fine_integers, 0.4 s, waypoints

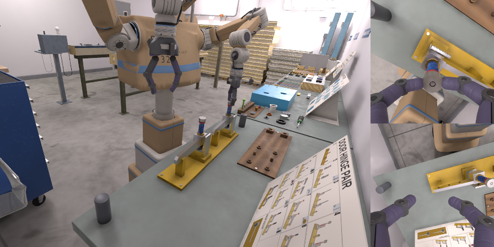R 357 -292 1147, 0 0 -100, 12 99 0, 50, tips 0 -33 146, 0 33 147. L 330 163 999, -1 0 -100, 69 -72 -1, 22, tips 0 20 130, 0 -19 130. Base. Camera 829 -672 1311, -63 65 -42, 69 72 8
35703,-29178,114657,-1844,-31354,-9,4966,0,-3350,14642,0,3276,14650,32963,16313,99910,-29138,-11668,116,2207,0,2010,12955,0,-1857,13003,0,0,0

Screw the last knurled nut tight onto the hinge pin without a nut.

35710,-29164,114663,-1728,-31364,21,4973,0,-3410,14560,0,3256,14669,32896,16316,99879,-30262,-8502,133,708,0,646,12223,0,251,11820,0,-3,2
